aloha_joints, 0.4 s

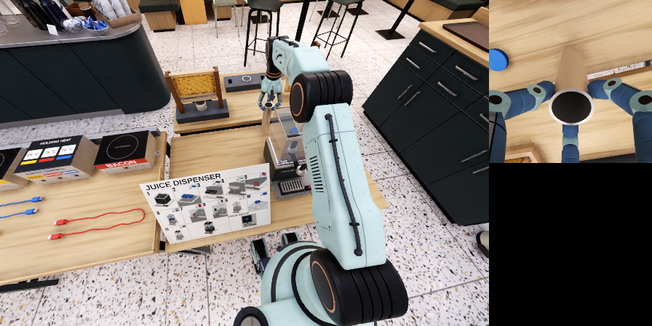R joints 3 51 46 0 74 -48, 654 -41 195, 0 -1 -100, 71 71 0, 38, tips 0 -26 146, 24 14 146, -23 13 146. Torso joints 247. Base. Camera 41 197 739, 50 -10 -86, -19 -98 0
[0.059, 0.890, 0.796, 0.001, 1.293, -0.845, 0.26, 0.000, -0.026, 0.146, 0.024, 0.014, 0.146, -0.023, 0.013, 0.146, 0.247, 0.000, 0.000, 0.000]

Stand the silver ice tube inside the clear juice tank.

[0.063, 0.854, 0.801, 0.003, 1.332, -0.871, 0.16, 0.000, -0.010, 0.140, 0.006, 0.003, 0.137, -0.005, 0.003, 0.137, 0.247, 0.000, 0.000, 0.000]
